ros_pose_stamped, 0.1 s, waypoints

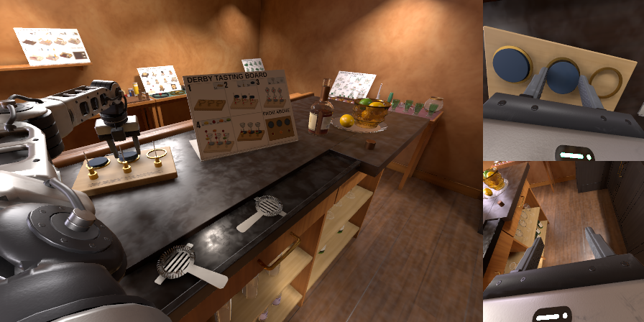R 530 -232 247, 84 12 -53, 14 -99 0, 76. L 244 795 48, 7 21 -98, 94 -35 0, 56. Base. Head 48 30. Camera 101 68 381, 58 64 -50, 74 -67 0
right_pose: {position: {x: 0.5304, y: -0.2317, z: 0.2466}, orientation: {x: -0.873, y: -0.060, z: -0.483, w: 0.033}}
right_gripper: {position: 0.0764}
left_pose: {position: {x: 0.2438, y: 0.7951, z: 0.0484}, orientation: {x: -0.816, y: -0.567, z: -0.090, w: 0.064}}
left_gripper: {position: 0.0560}
base: {forward: 0.0000, left: 0.0000, turn_left: 0.000}
head: {pan: 0.836, tilt: 0.523}

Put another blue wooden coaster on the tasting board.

right_pose: {position: {x: 0.5303, y: -0.2330, z: 0.2471}, orientation: {x: -0.873, y: -0.058, z: -0.484, w: 0.031}}
left_pose: {position: {x: 0.2451, y: 0.7979, z: 0.0473}, orientation: {x: -0.813, y: -0.565, z: -0.115, w: 0.081}}
left_gripper: {position: 0.0540}
base: {forward: 0.0006, left: 0.0000, turn_left: 0.000}
head: {pan: 0.834, tilt: 0.523}
